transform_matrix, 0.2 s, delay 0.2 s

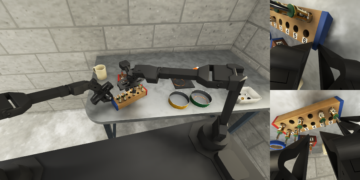R 387 -86 139, 42 17 -89, -37 93 0, 25. L 398 24 57, 20 -47 -86, -34 79 -51, 15. Camera -129 -17 658, 68 -15 -72, -21 -98 0
right matrix: -0.830 -0.365 0.422 0.387 -0.325 0.931 0.166 -0.086 -0.453 0.001 -0.891 0.139; gripper: 0.025
left matrix: -0.920 -0.337 0.199 0.398 -0.391 0.794 -0.465 0.024 -0.001 -0.506 -0.863 0.057; gripper: 0.015

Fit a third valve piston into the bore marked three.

right matrix: -0.796 -0.375 0.474 0.368 -0.322 0.927 0.193 -0.064 -0.512 0.001 -0.859 0.125; gripper: 0.024
left matrix: -0.920 -0.338 0.198 0.398 -0.392 0.793 -0.466 0.023 0.001 -0.507 -0.862 0.057; gripper: 0.014
